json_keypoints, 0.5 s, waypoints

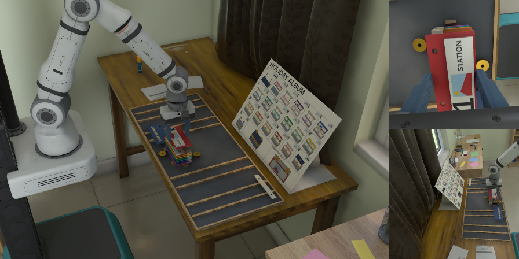R 446 -171 100, 0 1 -100, -100 1 0, 57. Camera -32 -1389 1112, 32 73 -60, 92 -40 1
{"arm": {"points": [446.4, -171.8, 220.5, 484.4, -171.3, 100.3, 407.6, -170.8, 100.6]}}

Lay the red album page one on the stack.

{"arm": {"points": [446.0, -173.1, 216.3, 476.5, -173.0, 96.2, 414.5, -172.6, 96.5]}}
